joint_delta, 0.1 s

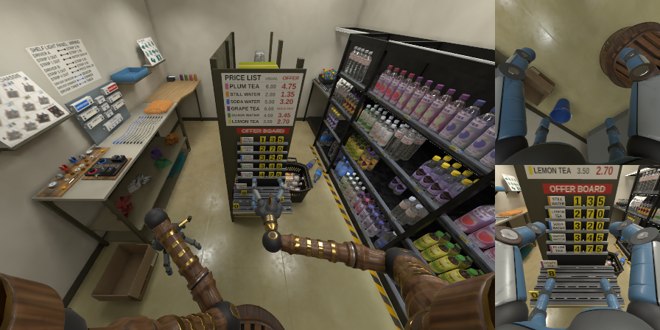R joints 58 48 -128 119 -47 -78 -132, 667 -101 276, 99 -1 -13, -10 -71 -70, 159, tips 0 -89 179, 89 0 179, 0 89 179, -89 0 179. L joints 101 -25 -65 121 -24 -108 44, 445 354 98, 0 0 -100, 0 -100 0, 195, tips 0 110 179, 110 0 179, 0 -110 179, -110 0 179. Torso joints 543. Base. Head 0 43. Camera 118 -1 973, 73 0 -68, 0 -100 0

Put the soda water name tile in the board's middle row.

done
